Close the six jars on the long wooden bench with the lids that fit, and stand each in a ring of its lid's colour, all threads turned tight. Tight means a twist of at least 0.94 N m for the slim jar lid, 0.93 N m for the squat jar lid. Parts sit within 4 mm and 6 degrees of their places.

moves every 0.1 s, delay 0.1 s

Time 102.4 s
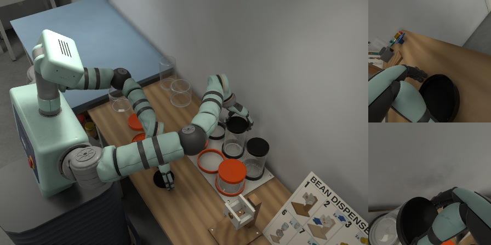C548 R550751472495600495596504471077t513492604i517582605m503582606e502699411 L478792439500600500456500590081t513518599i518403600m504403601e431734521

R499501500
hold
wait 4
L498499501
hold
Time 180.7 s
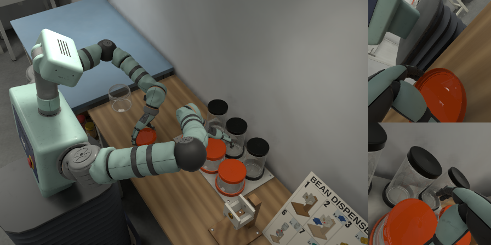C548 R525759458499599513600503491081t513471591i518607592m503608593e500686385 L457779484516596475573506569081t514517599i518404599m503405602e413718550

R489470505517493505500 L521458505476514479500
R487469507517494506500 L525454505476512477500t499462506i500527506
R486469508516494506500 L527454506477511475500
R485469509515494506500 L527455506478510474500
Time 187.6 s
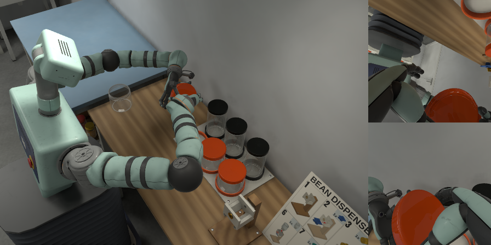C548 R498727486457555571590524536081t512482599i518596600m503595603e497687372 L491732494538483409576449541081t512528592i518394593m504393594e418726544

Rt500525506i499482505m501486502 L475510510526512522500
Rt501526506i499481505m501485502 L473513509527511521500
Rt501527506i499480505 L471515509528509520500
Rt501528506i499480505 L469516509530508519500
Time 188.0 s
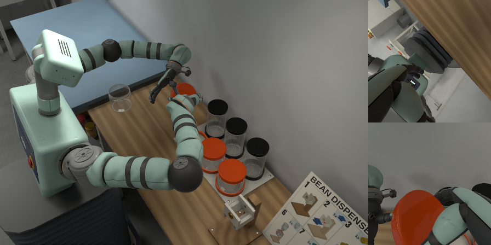C548 R498727486457555571590524536081t512482599i518596600m503594604e497687372 L481739498519528406595469510081t512528592i518394593m504393594e422713543

L468516509531507518500
Rt500530506i499478505m501483501 L468516508531506516500
L469517507532505515500
Rt500532506i499477506m501482502 L469517507534504514500
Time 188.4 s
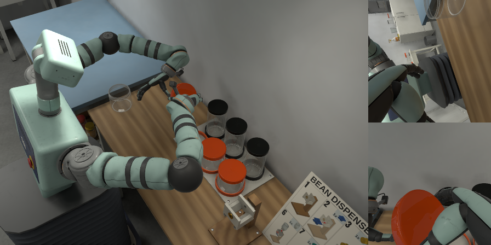C548 R498727486457555571590524536081t513483599i518596600m503594603e497687372 L467748503498568427600496493081t512528592i518394593m504393594e421704543

L469517507534503511500
Rt500534506i499475506m501481502 L470517506534502510500
L470518506534501508500
Rt500536506i499473506m501480502 L470518506535501506500
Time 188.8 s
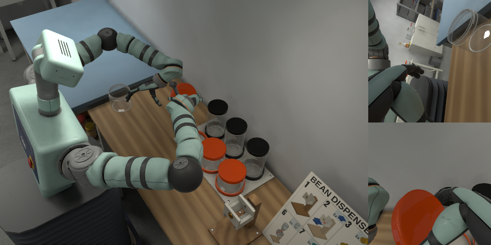C548 R498727486457555571590524536081t513483600i518596600m503595603e497687372 L454757508480593470598519493081t512528592i518394593m504393594e421700542

L470518506535500505500
Rt500538505i498472506m501479502 L470519506535500504500
L472518506534500502500
L475517506534500500500
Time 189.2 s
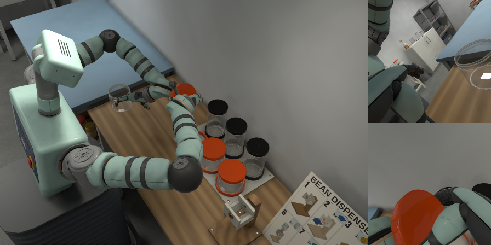C548 R498727486457555571590524536081t513483600i519596600m504594603e497687372 L441766512473594522596527505081t512528592i518394593m504393594e423701540

L478515505535500498500
L480514505535500497500e515510479
L484512505534501496500e516507475
L488509505534501495500e516508472
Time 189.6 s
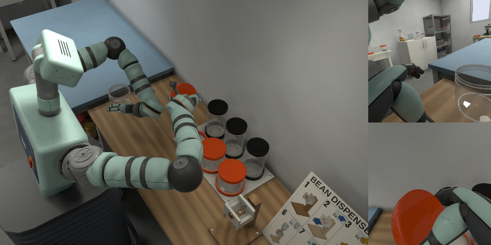C548 R498727486457555571590524536081t513483600i518596600m504595603e497687372 L431773516474570567597519518081t512528592i518394593m504393594e428706534

L492507506531501494500
Ri498470506m501478502 L494506508525502494500
L495505511514501496500
L496503512
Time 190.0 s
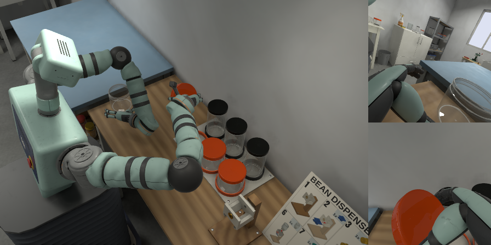C548 R498727485457555571590524536081t513483600i518597600m503595603e497687372 L428776520481534592598502520081t512528592i518394593m504393594e434710524

L497501508500500500500
L498500503
hold
hold
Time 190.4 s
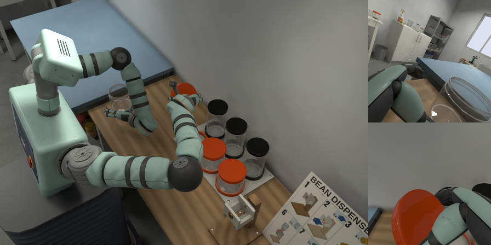C548 R498727486457555571590524536081t513483600i518597600m503595603e497687373 L427777523481531593598500520081t512528592i518394593m504393594e433711525

L498500505
L496502513
Rt500536505m501477502 L494506523
L493509531
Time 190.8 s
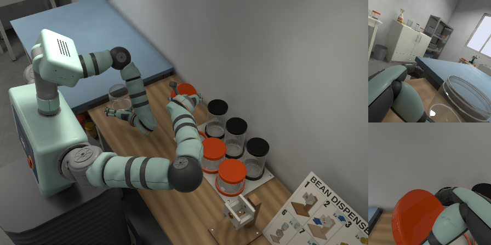C548 R498727485457555571590524536081t513483600i518597600m503595603e497687372 L427778526481531593598500520081t512528592i518394593m504393594e433711526

L493509531
L493508528
L494505520
L496502512
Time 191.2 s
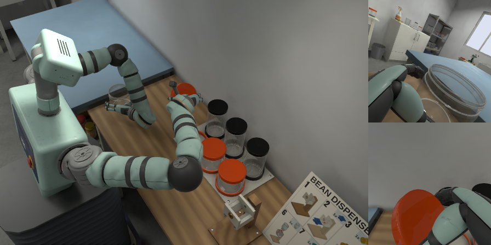C548 R498727486457555571590524536081t513483600i518597600m503595603e497687372 L424782539481531593598500520081t512528592i518394593m504393594e429712533

L498500505
hold
Rt499535505 L499499500
hold
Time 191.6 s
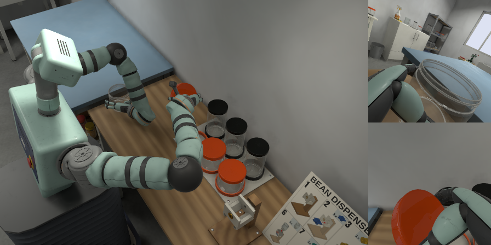C548 R498727486457555571590524536081t513483600i518597600m503595603e497687372 L423783542481531593598500520081t512528592i518394593m504393594e428712534

Lt500497502i500502501m500503502
Lt500495503i500504503m500506504
Lt500495503
Li500503503m500505504
Li500503503m500505504
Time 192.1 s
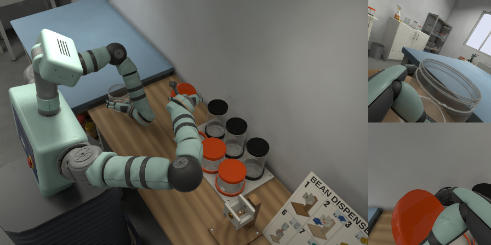C548 R498727486457555571590524536081t513483600i518597600m503595603e497687372 L423783542481531593598500520081t512524595i518398596m504398598e428712534

Lt500499501i500504503m500505503
Lt500499501i500506503m500506503
Rt499534505i499469506m501476502 Lt500498502i500506504m500506503
Lt500497502
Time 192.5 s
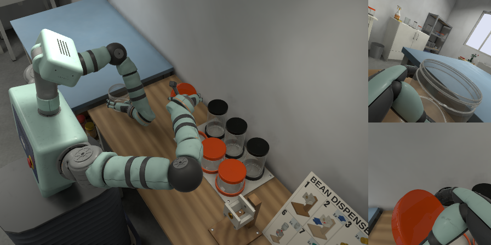C548 R498727486457555571590524536081t513483600i518597600m503595603e497687372 L423783542481531593598500520081t513522597i518403599m504405602e428712534

Lt500496503i500504503m500505503
Lt500496502i500507503m500505502
Lt500501499i500503501m500505501
Lt500493502i499507502m500502500
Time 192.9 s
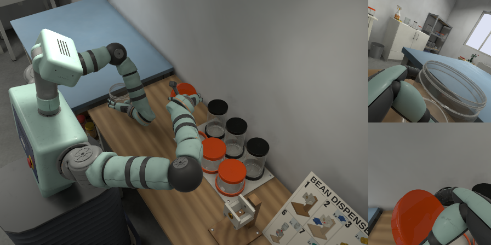C548 R498727486457555571590524536081t513483600i518596600m503595603e497687372 L423783542481531593598500520081t512519599i518407602m504409605e428712534

Lt501477506i499517505m500508501
Lt502460506i499527505m500514501
Lt502457504i499531504m500518501
L499498500t501457503i499533505m500520501
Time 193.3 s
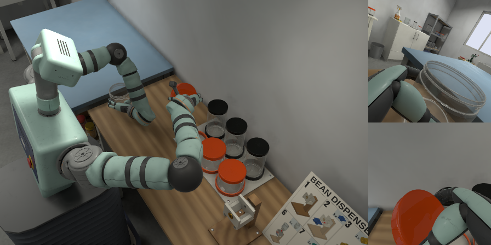C548 R498727486457555571590524536081t513483600i518596600m503595603e497687372 L423783542481531593598500520081t513515601i518410603m504411605e428712534

R498499500501497496500t499533505 L499494500t500455501i499533504
R498498500503494491500 L498488500499501500500i499532504
R499498500505489483500 L498481500496503500500
R499498500508484476500 L498476500493506501500
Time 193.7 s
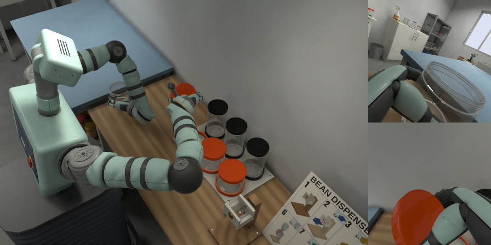C548 R498727486458557570589514542081t513483600i518596600m503595603e497687372 L423780542482532593598500519081t513514602i518411604m504412605e428710535

R498497500509482472500 L499477499489510502500
R498496499509482471500 L501481498486512503500
R498495499508482470500 L504484497486514503500
R498495498508482469500 L507484495486515503500e493480503
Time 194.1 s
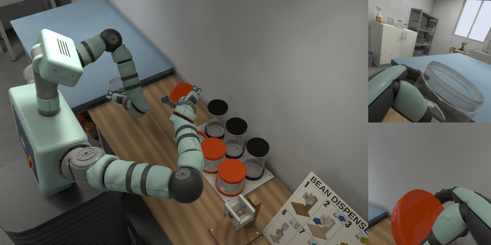C548 R498726485466565567571472564081t513483600i518596600m503595603e498693368 L424771542496549587600505502081t513512602i518410604m504411605e425698537

R498494498508483469500t498532505i498468506 L510483493487515503500t500459500i499534504m500522500
R499494498508484469500 L511482492488515504500
R499493498508485469500 L514481490488516504500
R498493497508485468500 L516481489489516504500
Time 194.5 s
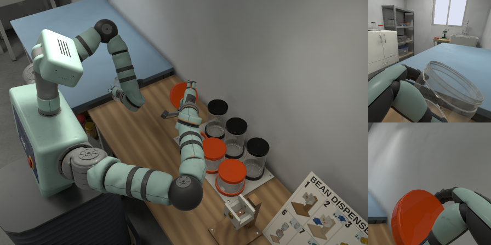C548 R498724484481570569531438572081t513483600i518596600m503595604e498698365 L430765538512565575597508477081t513512603i518409603m503410605e422687538

R499493497508485468500 L518480488489517504500
R499493496507485468500 L519479487490517504500t499460500i499535504
R499493496507486468500 L520479487491518504500
R499493497508486468500 L521479487491518504500
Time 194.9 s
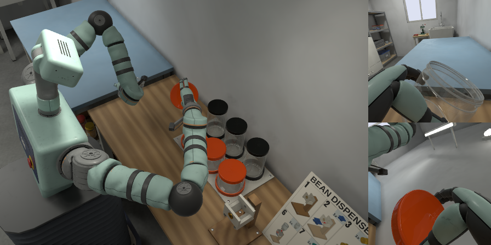C548 R499721483499567575480427565081t513483600i518596600m503595604e498702364 L439757532525577558587508451081t513512603i518409603m503410605e419677535

R499494497508486468500 L521479486492518504500
R499495497508487468500 L521480487493519504500
R500495496508487468500 L521482487494519504500t498461500m501523500
R500495496508487467500 L521483487494519504500
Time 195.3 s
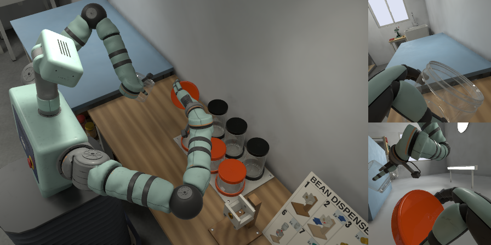C548 R500719482513553584434441547081t513483600i518596600m503595604e498705363 L450748525534585540569507427081t513512603i518409603m503410605e415668531

R500496497508486467500 L521484487494519504500
R500497497507486468500 L520484487495520503500
R500498497507486468500 L520485487496520503500
R500498496508486467500 L520486487497520504500
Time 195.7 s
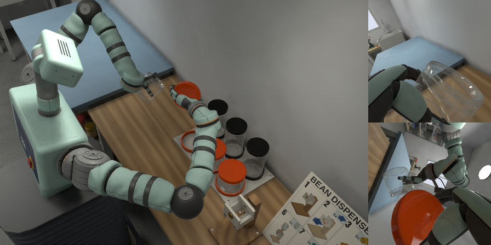C548 R500718480516535592406478525081t513483600i518596600m503595604e498707364 L460742518537590522544504410081t512512603i518409603m504410605e412662530

R501499496507486467500 L521487487498520503500
R502500497507486468500 L521488487498520503500
R502500497507485468500 L521489487499521503500
R502500497506484468500 L521489487499521502500
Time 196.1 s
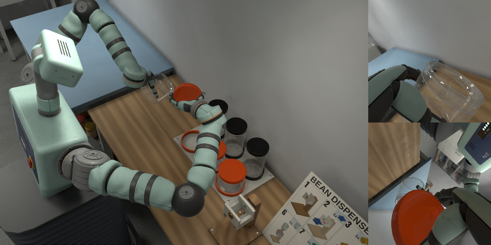C548 R501718479508517598403526503081t513483600i518596600m503595604e499707366 L470737512536593507514502401081t512512603i518409603m504410605e411660528

R502501497505484468500t499532505i498468505m502475502 L520489487500520502500
R502501497505484468500 L519490487501520502500t499462501i499536504m500524500
R502501497504483468500 L518491488501521502500
R502501498503483468500 L517491489501521502500
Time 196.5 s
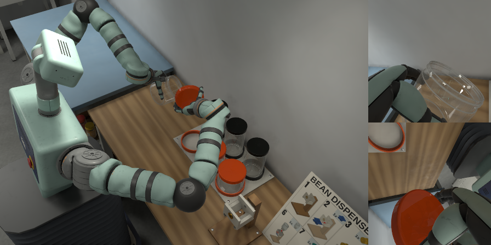C548 R502719477489509599429569486081t513483600i518596600m504594604e500706369 L479733506533594497482503402081t512512602i518409603m504410605e411659528

R501500499502483469500 L515492490502520501500
R501500499501482469500 L513493491503520501500
R501499499500481469500 L511493493503520501500
R500499500499481469500 L509494494504520500500
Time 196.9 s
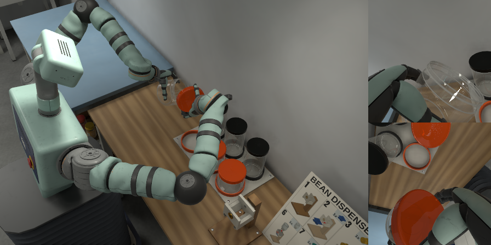C548 R503720476467517593475593474081t513483600i518596600m504594604e500702372 L486731501528596491453506412081t512512602i518409603m504410605e411660529

R499499502497481470500 L506495494504520500500
R498499503495481471500 L504495495504520500500t499463501m500525500
R497499505494483473500 L502495497504518499500
R495500507494486478500 L501496497504515499500
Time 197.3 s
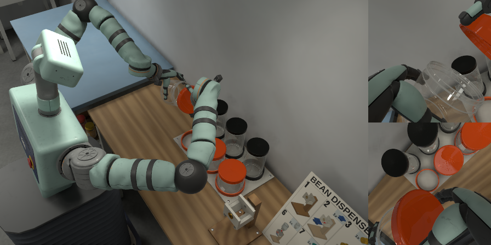C548 R503721476454539580526592470081t513483600i518596600m504594604e501695377 L489729499524596490428511431081t512512602i518409603m504410605e409661532

R493502508496491487500 L501496496503509500500
R493503508499497495500 L501495495501503500500
R495502505
R498500501500500500500 L500498499
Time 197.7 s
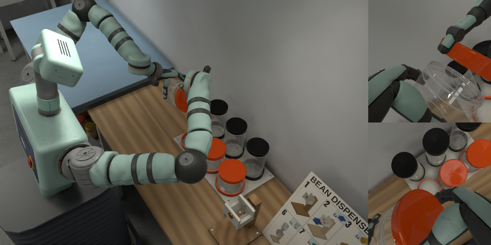C548 R501723480453551572544584470081t513483600i518596600m504594604e501692382 L490728497523597490421513440081t512512602i518409603m504410605e408661533

R498499500
Lt500464501
hold
hold
